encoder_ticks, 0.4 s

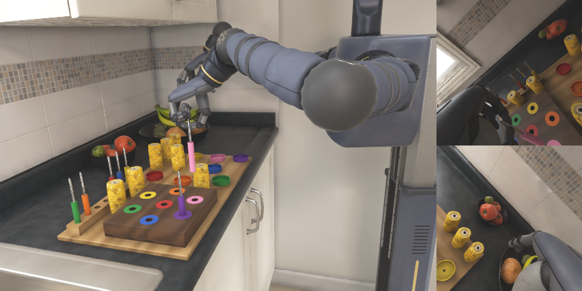R joints 69 54 -40 111 -119 99 -140, 544 -284 246, 0 0 -100, 100 0 0, 96, tips 15 -12 123, 23 106 124, 6 106 125, -10 40 66, -21 39 60. L joints 100 62 -83 127 68 -74 53, 499 200 227, 11 0 -99, -97 23 -10, 0, tips 18 -36 105, 19 -53 108, 7 -44 65, -10 -42 58, -22 -41 52. Torso joints 731. Base. Camera 353 971 437, 9 -95 -31, -100 -8 -6
2836,2664,1596,3311,699,3172,460,96,15,-12,123,23,106,124,6,106,125,-10,40,66,-21,39,60,3186,2757,1105,3488,2827,1201,2656,0,18,-36,105,19,-53,108,7,-44,65,-10,-42,58,-22,-41,52,731,0,0,2048

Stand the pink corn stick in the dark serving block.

2837,2663,1595,3311,699,3172,460,96,15,-12,123,23,106,124,6,106,125,-10,40,66,-21,39,60,3165,2759,1097,3494,2804,1212,2664,0,18,-39,104,20,-50,106,7,-44,64,-11,-41,58,-21,-41,53,731,0,0,2048
